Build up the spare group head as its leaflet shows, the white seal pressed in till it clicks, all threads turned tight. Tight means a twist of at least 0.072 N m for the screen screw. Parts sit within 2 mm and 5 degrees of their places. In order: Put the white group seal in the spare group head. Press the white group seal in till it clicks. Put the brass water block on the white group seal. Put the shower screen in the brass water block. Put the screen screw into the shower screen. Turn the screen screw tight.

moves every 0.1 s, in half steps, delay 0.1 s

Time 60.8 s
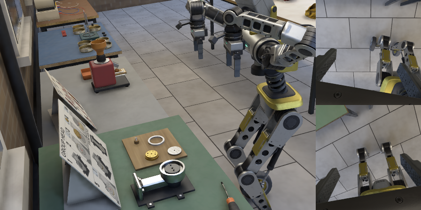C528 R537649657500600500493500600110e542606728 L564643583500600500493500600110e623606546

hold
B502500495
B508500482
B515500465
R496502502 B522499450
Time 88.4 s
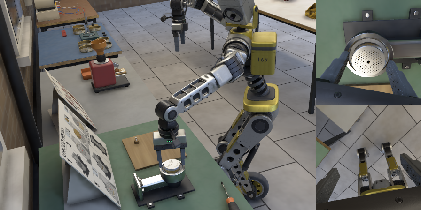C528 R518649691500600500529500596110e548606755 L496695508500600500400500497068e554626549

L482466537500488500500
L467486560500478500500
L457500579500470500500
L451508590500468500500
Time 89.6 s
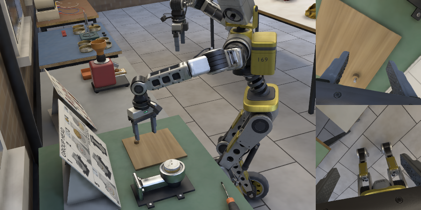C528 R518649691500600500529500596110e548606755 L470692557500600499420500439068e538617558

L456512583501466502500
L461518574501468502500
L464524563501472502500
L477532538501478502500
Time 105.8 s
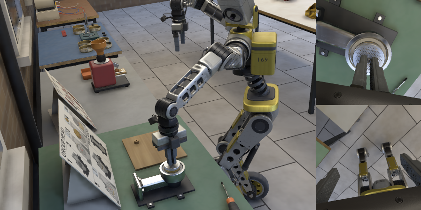C528 R518649691500600500529500596110e548606755 L496694508500600500597500525007e548616554

L501502502500606500500
L501502502500606500500
L501502502500608500500
L501502502500608500500
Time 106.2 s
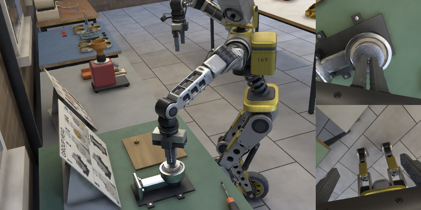C528 R518649691500600500529500596110e548606755 L496694508499600500586500449007e550619552

L501500502500608500500
L501502502502606499500
L501502502500606497500
L501500502500608500500
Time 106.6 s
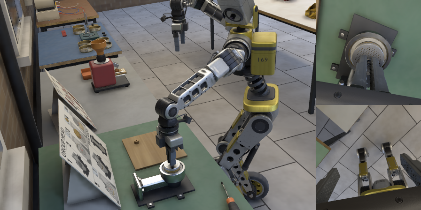C528 R518649691500600500529500596110e548606755 L496694508500600500524500403007e552622550

L501500502500608500500
L501500502500608500500
L501500502500606500500
L501500502500606500500
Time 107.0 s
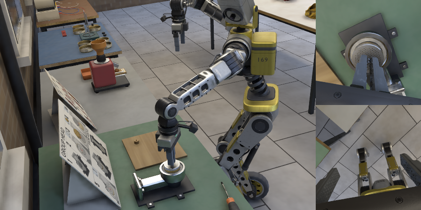C528 R518649691500600500529500596110e548606755 L496694508500600500456499410007e554623550

L501502502502608499500
L500500500502608499500
L500500500500608500500
L500500500500606500500
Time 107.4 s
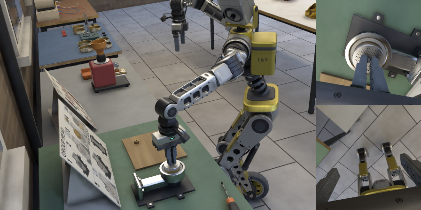C528 R518649691500600500529500596110e548606755 L496694508500600500403500478007e555626548

L500500500500606500500
L500500500500608500500
L500500500500600500500
L500500500500562500500
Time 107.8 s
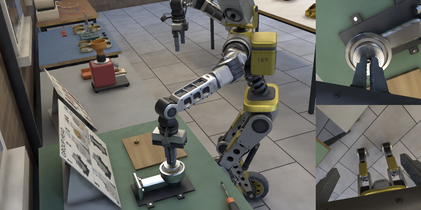C528 R518649691500600500529500596110e548606755 L496694508500600500411500545007e555627548

L500500500500524500500
hold
hold
L500500500500498500510
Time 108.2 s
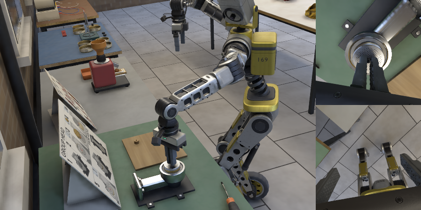C528 R518649691500600500529500596110e548606755 L496694508500600500427500569007e555628548

L500500500500500500509
L500500500500500500500
hold
L500500500500492500500
